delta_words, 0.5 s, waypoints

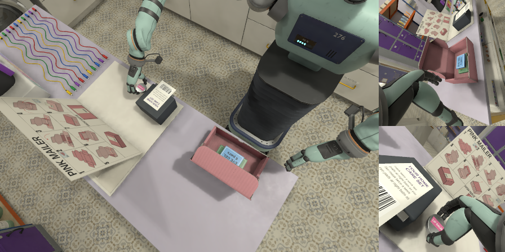R -268 680 410, -1 100 -1, -60 -1 -80, 39, tips 13 7 104, 18 58 105, 4 59 105. L 276 556 77, 6 98 -20, 98 -2 21, 81, tips 13 11 103, 18 -89 104, 3 -90 105. Base. Camera 1591, -8 94 33, 100 9 0

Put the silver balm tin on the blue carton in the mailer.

R up 14 near 1 tipaway 0 close 15t501511500i499494499m500496499 L right 0t501499500i500499500m499501500 B500500500
